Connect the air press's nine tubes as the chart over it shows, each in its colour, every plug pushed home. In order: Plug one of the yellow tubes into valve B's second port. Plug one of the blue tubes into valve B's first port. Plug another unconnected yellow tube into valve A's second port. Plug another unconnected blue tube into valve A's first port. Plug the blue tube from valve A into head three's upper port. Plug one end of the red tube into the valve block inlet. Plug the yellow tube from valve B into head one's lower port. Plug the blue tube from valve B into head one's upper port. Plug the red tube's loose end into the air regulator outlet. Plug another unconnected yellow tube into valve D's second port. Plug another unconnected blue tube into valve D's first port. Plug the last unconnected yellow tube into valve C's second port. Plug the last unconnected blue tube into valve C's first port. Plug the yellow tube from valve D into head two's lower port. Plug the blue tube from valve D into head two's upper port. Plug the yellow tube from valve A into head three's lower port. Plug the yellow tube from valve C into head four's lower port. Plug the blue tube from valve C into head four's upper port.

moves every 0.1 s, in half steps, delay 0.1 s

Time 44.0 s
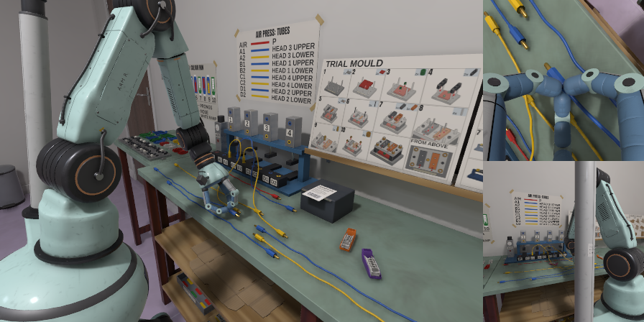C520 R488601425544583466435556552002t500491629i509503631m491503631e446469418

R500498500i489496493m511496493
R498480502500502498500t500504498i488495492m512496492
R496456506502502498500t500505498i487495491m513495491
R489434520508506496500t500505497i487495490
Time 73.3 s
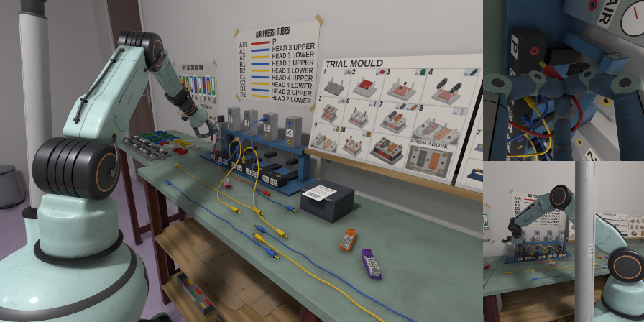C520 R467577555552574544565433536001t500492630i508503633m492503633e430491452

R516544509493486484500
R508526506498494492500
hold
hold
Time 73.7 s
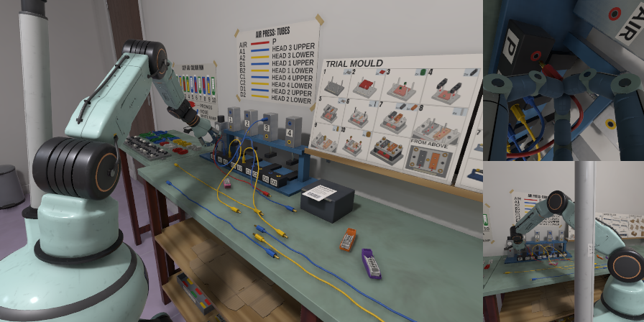C520 R469583557554571545557430542000t500492630i508502633m492503633e431495455

hold
hold
hold
hold
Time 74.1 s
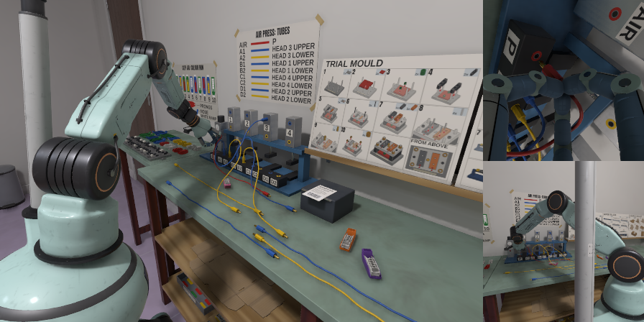C520 R469583557554571545557430542000t500492630i508502633m492503633e431495455

hold
R502504502
R502508502
R500510500
R500510500
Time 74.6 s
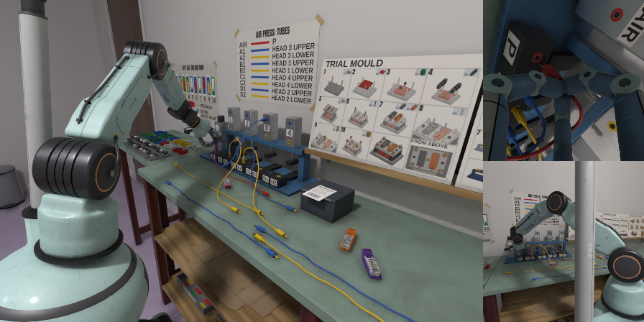C520 R469585557554571545557430542000t500492630i508503633m492503633e431496455

R500510500
R500510500
R500510500
R500510500
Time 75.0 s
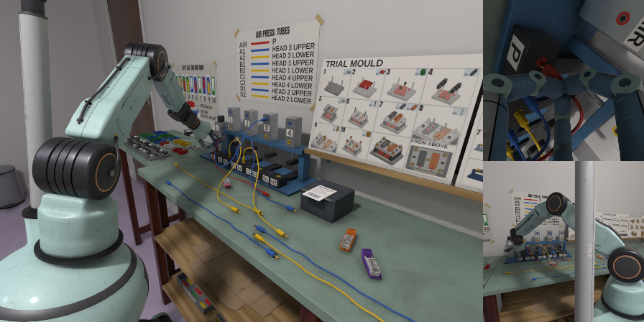C520 R469587557554571545557430542000t500492630i508503633m492503633e431497456

R500510500
R500514500
R500516502
R502516502
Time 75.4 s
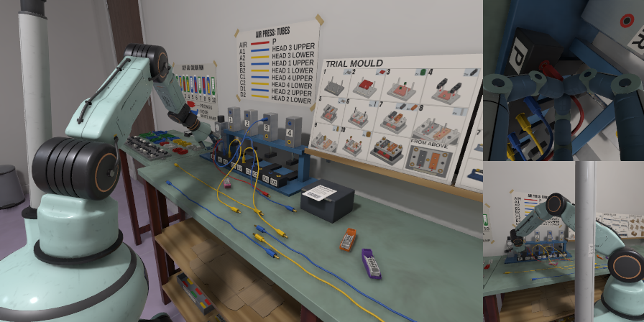C520 R469588557554571545557429542000t500492630i508503633m492504633e431498457

R502518500
R500520500t500506497i486493489m514493489
R500524500
R500524500
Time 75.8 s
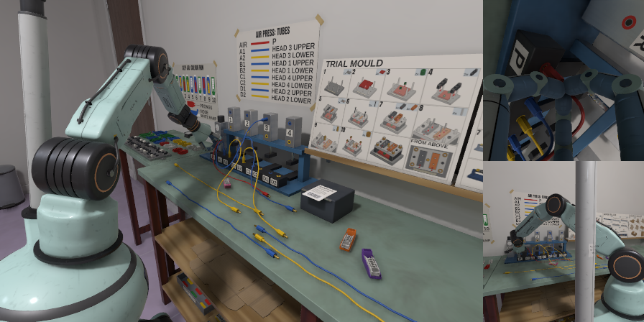C520 R469590557554571545557429541000t500493630i508504633m492505633e431499457

hold
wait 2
Rm514491489
R502506502t500503498i488493491m512493491
R502498502t500497500i496498495m504497495
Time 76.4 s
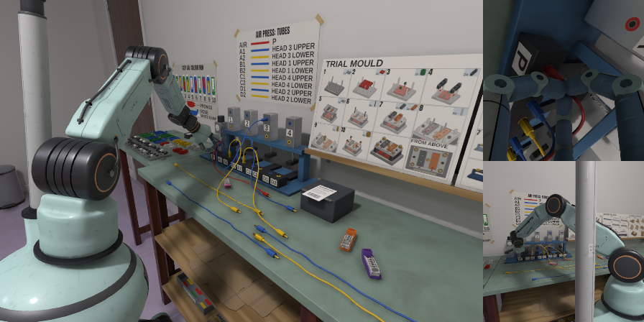C520 R469590557554571545557429542000t500493630i508504633m492505633e431499457

R502496502t500491502i505503499m495503499
R500496500t500490503i507505500m493505500
R500490500i508507501m492506501
R496488498t500497501i505503501m493505501
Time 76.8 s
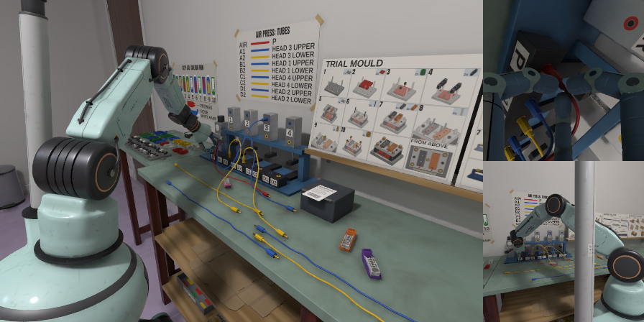C520 R469589557554571545557430542016t500483633i514508632m487508632e431498457

R483476487i502501500
R467458471498498498500
R450436458490494494500
R438424446482492491500m501499500
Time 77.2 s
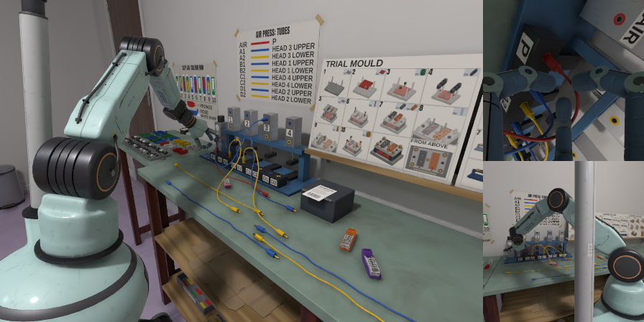C520 R461578550555571543554430547021t500483633i516509633m482511633e428490451

R431424431475488487500m502498500
R430430413469486485500
R434440403465486485500
R444450394463484487500m501500500
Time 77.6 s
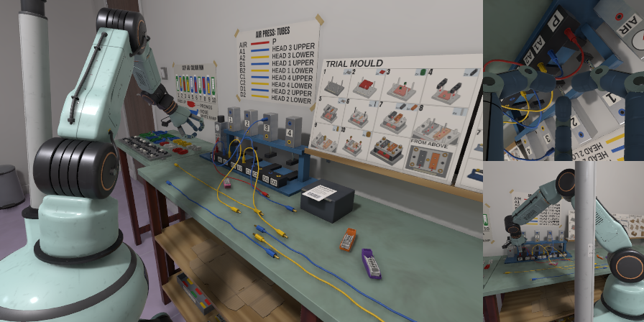C520 R448565533558573535542436564020t500483633i516509633m484509633e422475438

R469460383457480488500
R501472374453478488500
R531486377454478490500
R555494380452476492500
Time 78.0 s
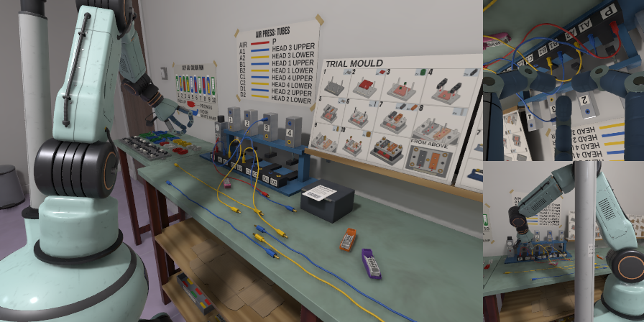C520 R447559506560577522524456587019t500483633i516509633m485509633e423465421

R571502387450476494500
R580508391448476496500
R586512394448474498500
R588516396448474502500
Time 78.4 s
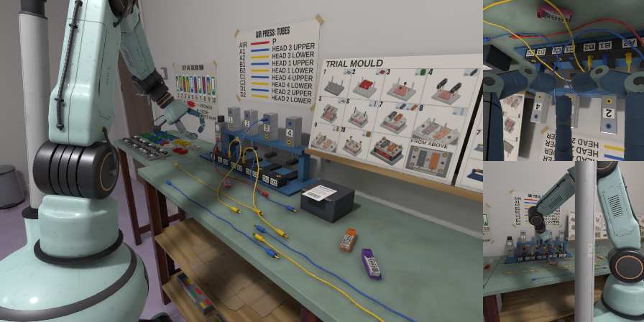C520 R463560482560580505504490599019t500483633i516509633m485509633e429460409

R588522396448472504500
R586526396450472508500
R584530399454474510500
R582534399456474512500
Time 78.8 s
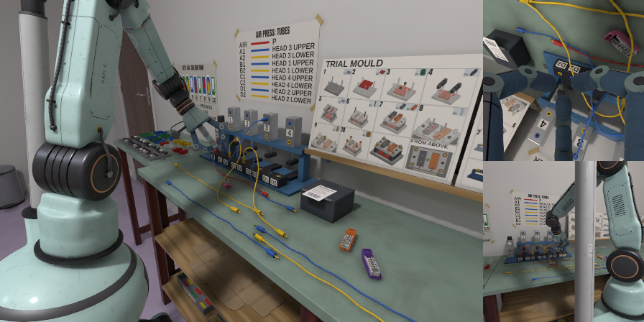C520 R482566459556582489482525595019t500483633i516509633m485509633e432459402

R580542397457474514500
R578546399461474516500
R576554399463476516500
R574558401467478515500
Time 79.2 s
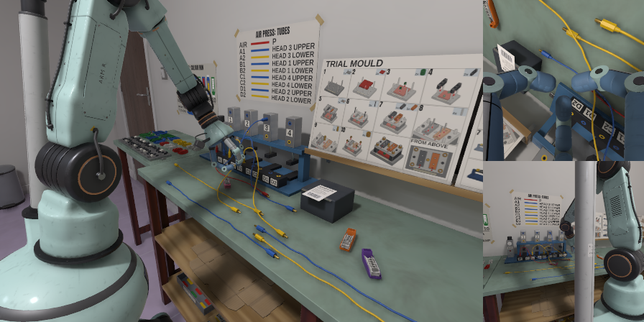C520 R499576437550583475460548578019t500483633i516509633m485509633e437460403

R572566403471480517500
R568572407475480517500
R559574418479484515500
R547572434482488511500
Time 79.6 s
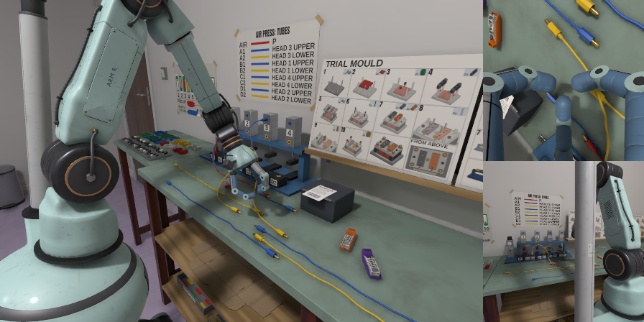C520 R513591417544583466443555562019t500483633i516509633m485509633e450466408

R534564453488490506500
R523552469492494504500
R511530484496496502500
hold
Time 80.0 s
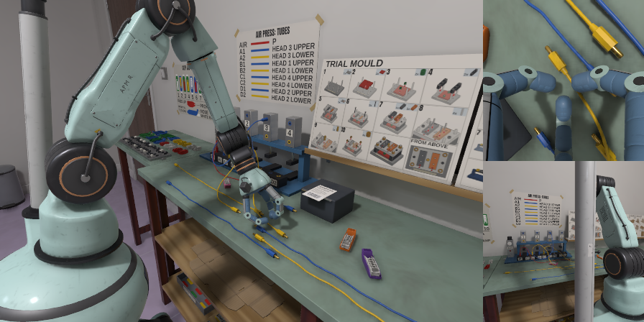C520 R518602409542583463438556555019t500483633i516509633m485509633e460472412

R500500500500500500500
R500500500
hold
hold
hold
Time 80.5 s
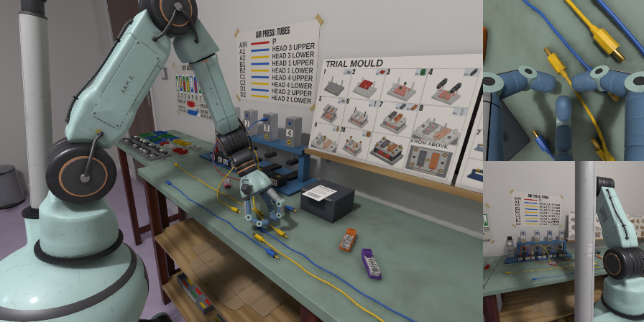C520 R518602409542583463438556555019t500483633i516509633m485509633e460473412

R512510490502492504500
R521522479504484506500
R517524479504488504500
R509520486
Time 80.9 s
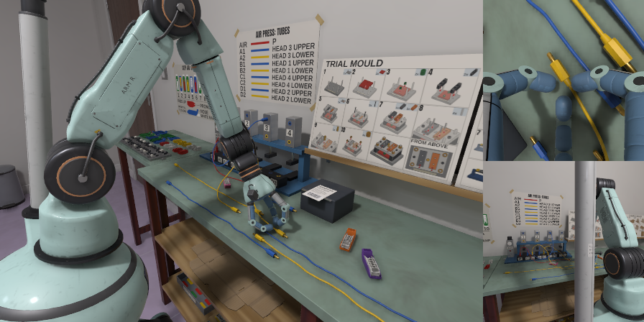C520 R521605406542585468432553551019t500483633i516509633m485509633e463474410

R506516494
R502512500
Ri500500501
R502504500
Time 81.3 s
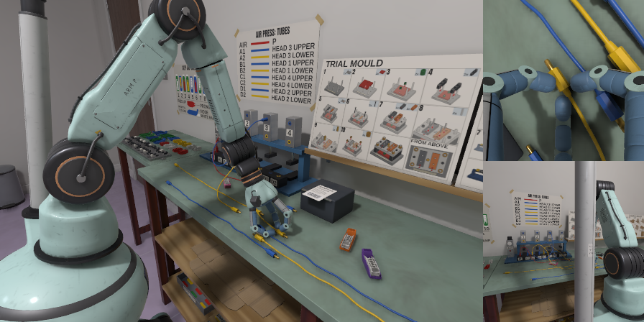C520 R522607406542585468432553551018t500482633i515507632m485508632e465475411

Ri496499501m504498501
hold
Ri496499501m504498500
Ri496499501m500501500
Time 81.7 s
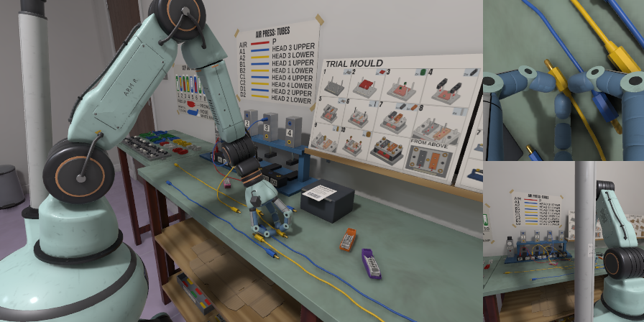C520 R522607406542585468432553551014t500482633i512506632m488506633e465475411

Ri495499500
Ri495499500
Rt500502499i497500498m504498498
Rt500504498i495498496m507497496
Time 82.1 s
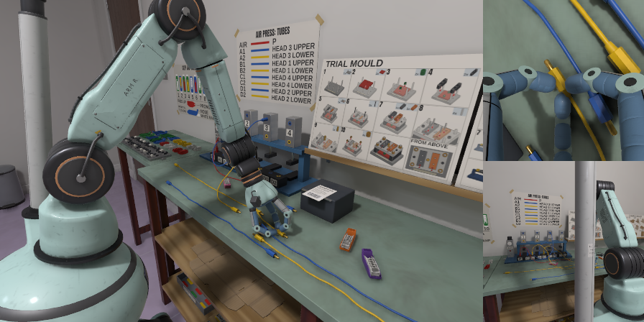C520 R522607406542585468432553551013t500483632i510505633m487506633e465475411

R502500500
R502496500
R502482500t500503499i494498496m506498497
R500464500t500503499i494498497m505498497
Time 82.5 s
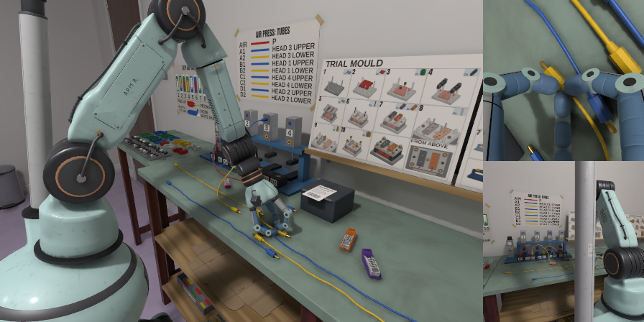C520 R522606406542585468432553551007t500486631i509504631m490504631e464474410

R498464500t500503499i493498496m506498497
R500482500t500503499i492497496m507497496
Rt500503499i491496495m508497496
Rt500504498i491496493m509496494
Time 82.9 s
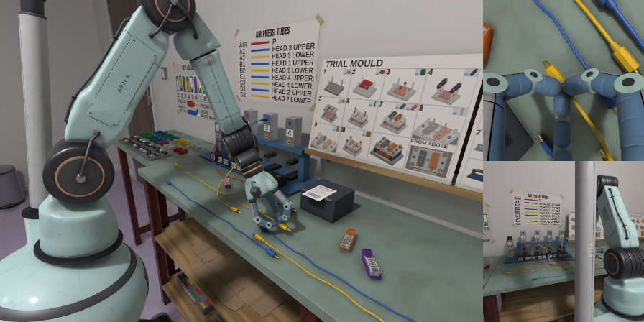C520 R522601406542585468432553551003t500490629i508502632m491502631e461471408

Rt500504499i490496493m510497494
Rt500504499i489496493m511497493
Ri488496492m512496493
R498500500t500505498i487495491m513495492
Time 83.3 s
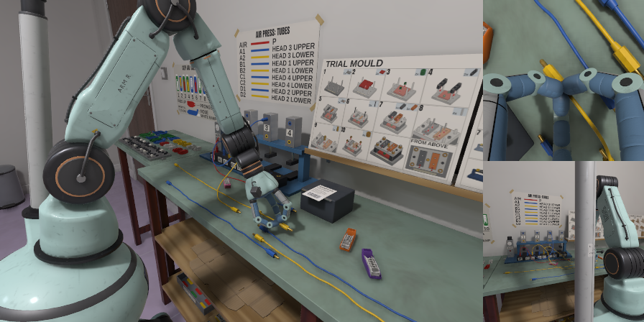C520 R522601406542585468432553551002t500491630i508502632m491502632e461471408

Rt500505497i486495490m514495490
Rt500506497i486494489
Ri485494489
hold
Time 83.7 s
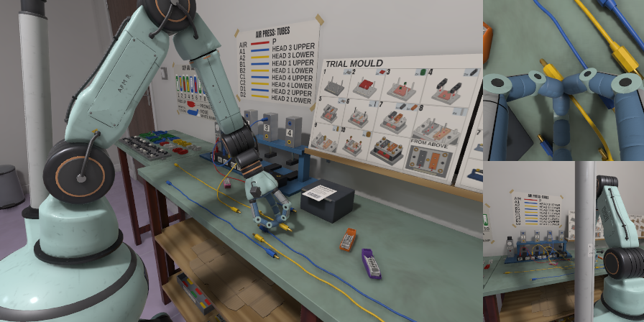C520 R522601406542585468432553551001t500492630i508502633m491502633e460471408

R500496500
R498474500498496500500
R496448502496492498500
R488420510494488498500
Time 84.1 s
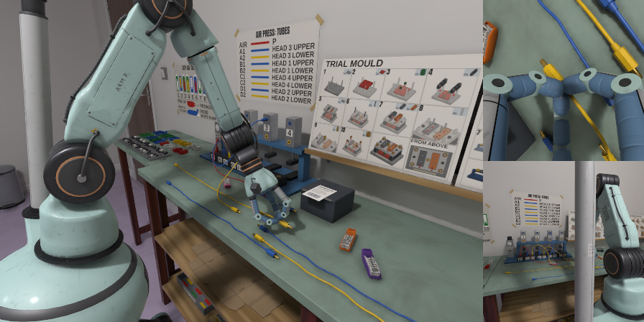C520 R522595406544584468431554548001t500492630i508502633m491502633e456468406

R479402521492482498500
R463396536490478496500
R450400548486474497500
R436410561484472497500
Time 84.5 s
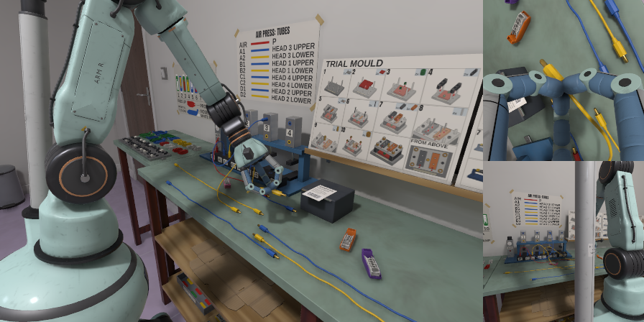C520 R514573413551580469426559532001t500492630i508502633m491502633e437459397

R427420571484470497500
R421436577482468495500m515494489
R417448581482468495500
R415456588482466495500
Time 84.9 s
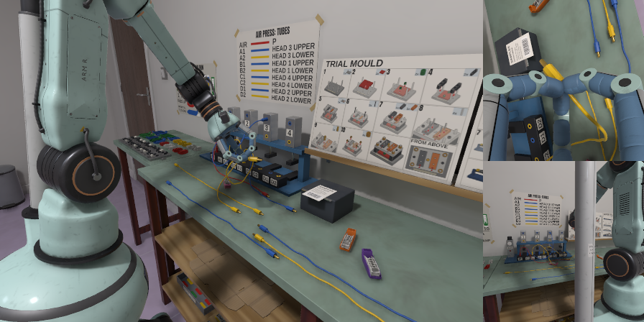C520 R497558429561574473424565506001t500492630i508502633m491502633e428456389

R416460594480466495500
R420468595480468495500
R422476599480468495500
R422484603478468495500
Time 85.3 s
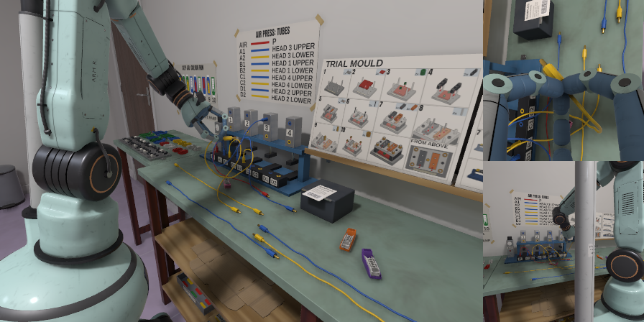C520 R480550450571567479429567477001t500492630i508502633m491502633e429457395

R426492605478468493500
R428500611480468493500
R433504613480470495500
R441510613480472495500
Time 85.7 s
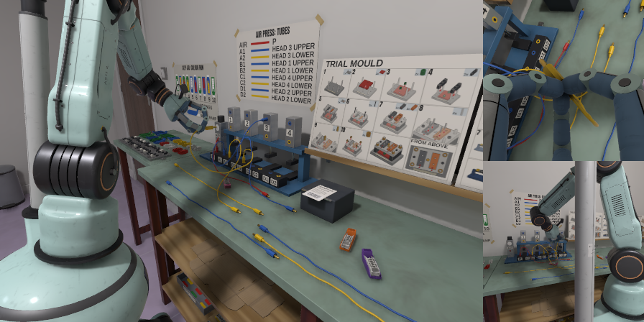C520 R464549473578561485441564451001t500492630i508502633m491502633e426461413

R447514616480472495500
R459518622482474495500
R471524625482474495500
R487530625482476495500
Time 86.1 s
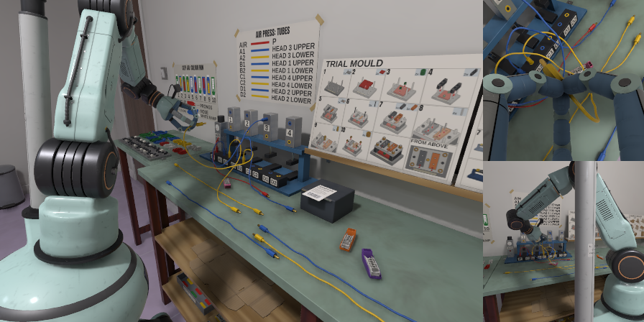C520 R455552499582556491454556431001t500492630i508502633m491502633e420472434

R503534626484476497500
R519538623486478497500
R533540619488480496500
R545540614488482496500
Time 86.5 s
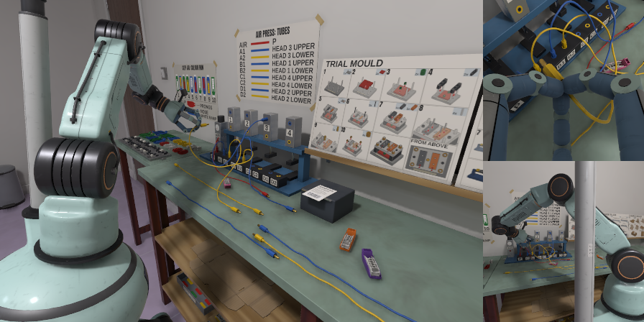C520 R458559526584554497466547419001t500492630i508502633m491502633e417489451

R555538610488484496500
R558534594492486498500
R557528576496488498500
R550522556496490498500
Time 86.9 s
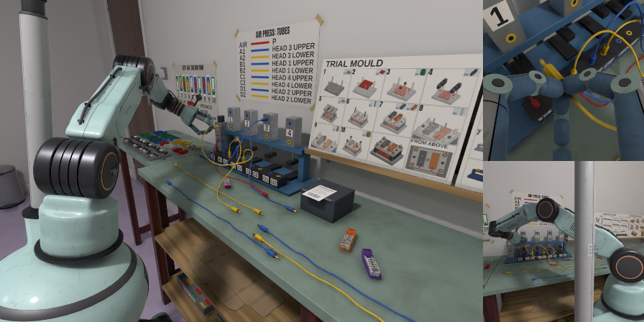C520 R470566547585553500474541412001t500492630i508502633m491502633e420509464

R542516540
R527510523500496498500
hold
hold
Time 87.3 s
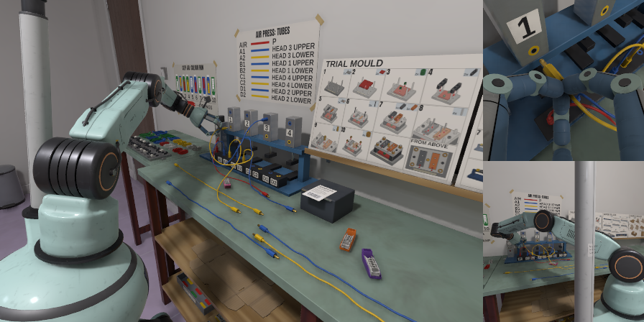C520 R476568552585553502477539411001t500492630i508502633m491502633e422516467

hold
R502500502
R504500504
R506500506
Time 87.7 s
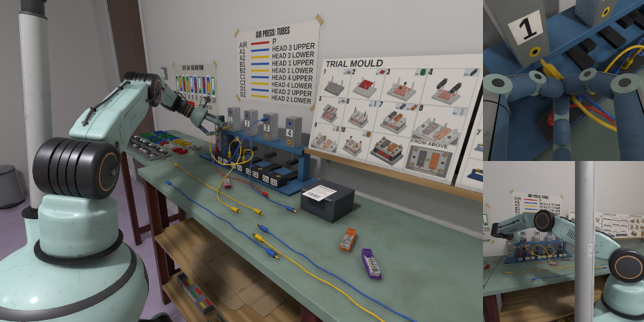C520 R476568553585553502477540411001t500492630i508502633m491502633e422517467

R506498506
R506498506
R506500506
R508500506
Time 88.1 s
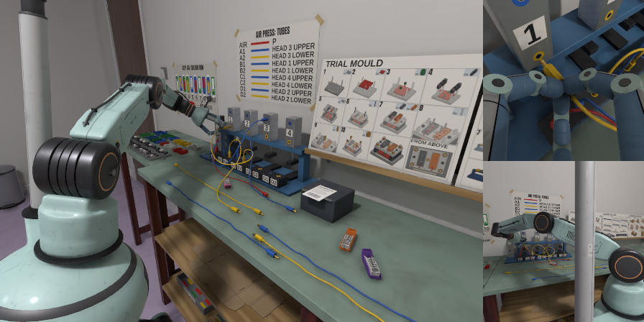C520 R478567554585553502477540411001t500492630i508502633m491502633e422519468

R508500506
R508500506
R506500506
R506500508
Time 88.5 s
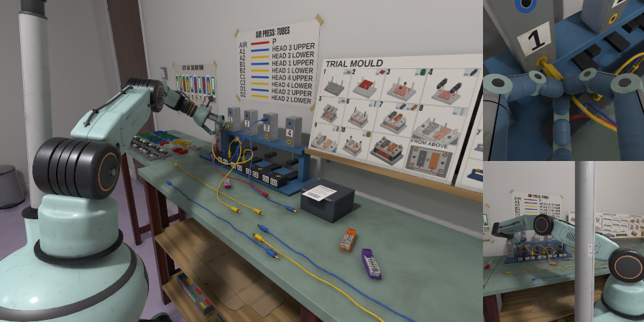C520 R479567555585553502477540411001t500492630i508502633m491502633e423522469

R508500508
R510500508
R512500508
R512500508
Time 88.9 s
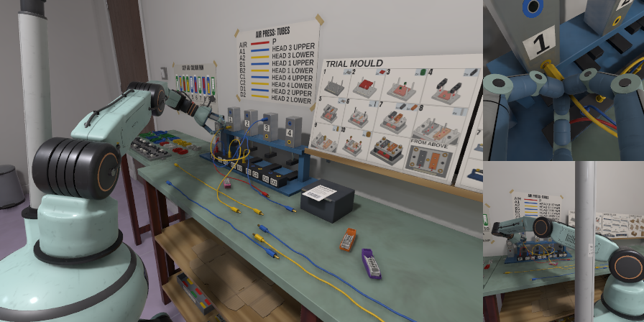C520 R480567556585553502477540411001t500492630i508503633m491503633e423525469

R514500509t500506496i485493488
R516502511
R518502511
R518502509
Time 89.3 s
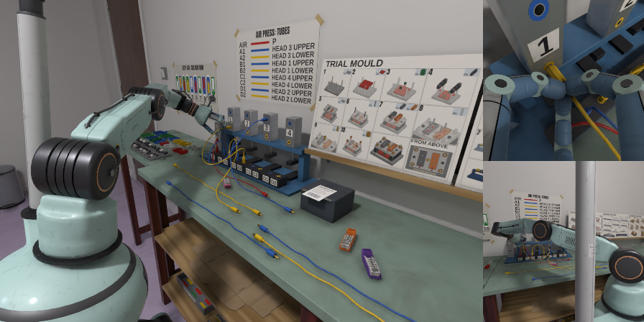C520 R481567557585553502477540411001t500494630i508505633m491505633e423529470

R518502507
hold
hold
hold
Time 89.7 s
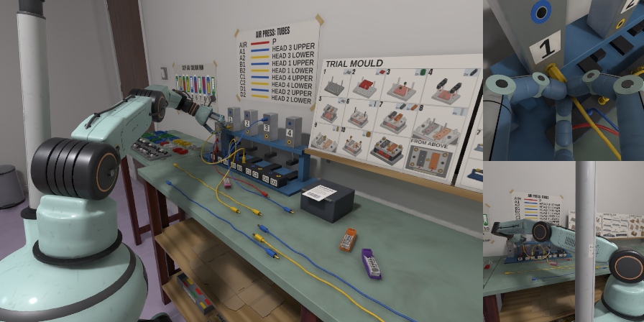C520 R481567557585553502477540411001t500495629i508506633m491506633e423529470

hold
hold
hold
hold
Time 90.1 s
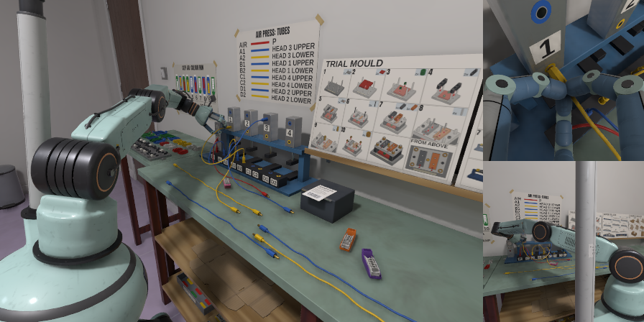C520 R481567557585553502477540411001t500495629i508506633m491506633e423529470

hold
R518502509
R520502511
R522504511i485489489
R524504511
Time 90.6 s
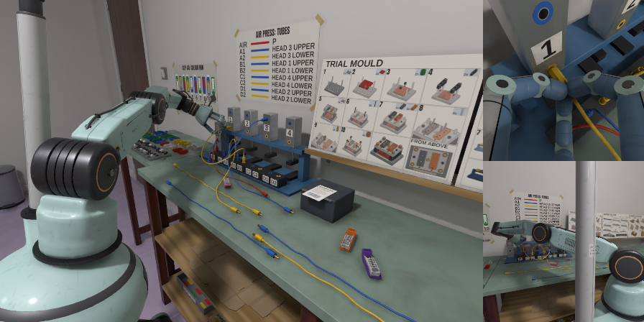C520 R481567558585553502477540411001t500496629i508508633m491507633e422533471

Rt500502498
R504504504500500500500
Rm516489488
hold
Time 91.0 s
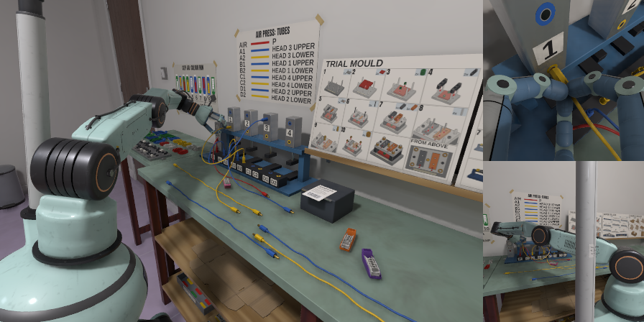C520 R481567558585553501477539411001t500496629i508507633m491506634e422532471

hold
hold
hold
R510504510
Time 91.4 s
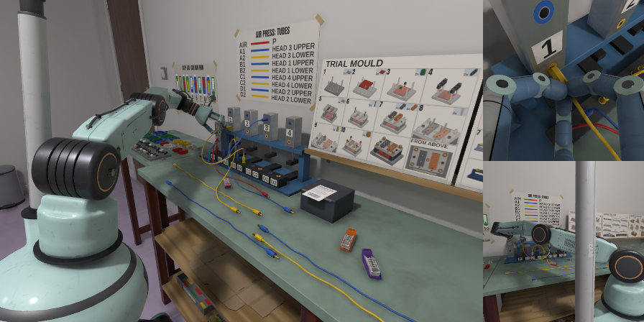C520 R481567558585553501477539411001t500495629i508507633m491506634e422533471

R512504510
R514504509e500550508
R516504509e498548504
Re504526502
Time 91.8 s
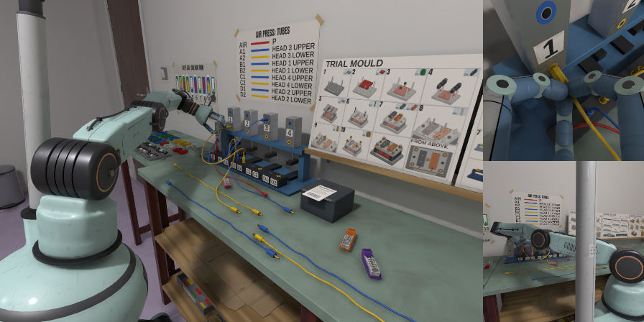C520 R481567559585553501476539411002t500496629i508508633m491507634e421541472

hold
hold
R516506505e510482500
R518506505e510468498
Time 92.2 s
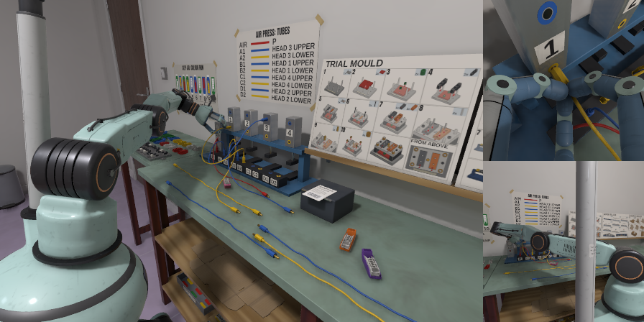C520 R481567558585553501476539411002t500496629i508508633m491507634e421540472

R518506505
R520506505
R520508503
hold
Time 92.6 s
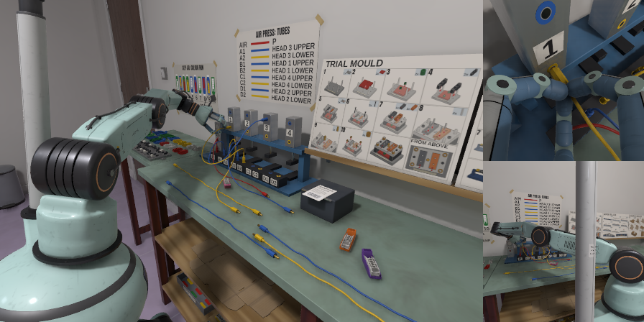C520 R481567558585553501477540411001t500496629i508507632m491506633e422534471

hold
hold
hold
hold
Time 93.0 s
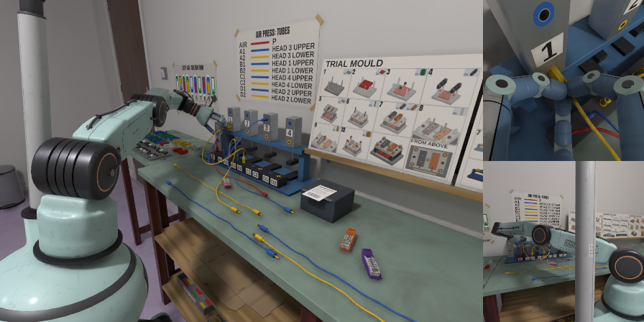C520 R482568558585553501477540411001t500495629i507507632m490505633e423533471

R514504505
R514506505t500500499i489491492m513493491
R512506504t500494502i498497497m504498496
Rt500489504i506501500m496503499
R508504500t500489504i508502501m494504500
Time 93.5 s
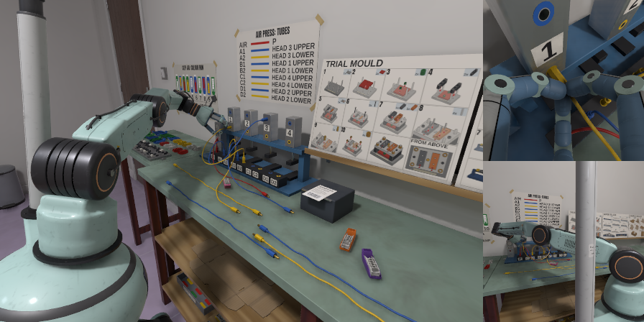C520 R482568558585553501477540411003t500492629i508507632m490505633e423533471

R500502496t500491503i508502501m494504500
R480486497t500492503i504502501
R456470498500502502500t500494502i501501500m499501500
R430458493504506504500t500499500
